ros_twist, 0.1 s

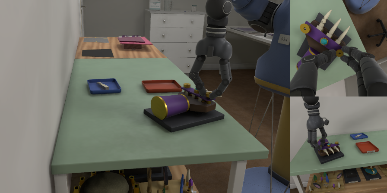R 721 91 922, 0 -1 -100, -56 83 -1, 13, tips 0 -19 176, 15 18 178, -15 16 177. Camera 1366 749 1225, -49 -80 -34, -86 51 3

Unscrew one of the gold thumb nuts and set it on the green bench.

twist: {linear: {x: 0.000, y: 0.000, z: 0.000}, angular: {x: 0.00, y: 0.00, z: 1.87}}
gripper: {position: 0.000}
thumb: {thumb_x: 0.000, thumb_y: 0.000, thumb_z: 0.000}
index: {index_x: 0.000, index_y: 0.000, index_z: 0.000}
middle: {middle_x: 0.000, middle_y: 0.000, middle_z: 0.000}
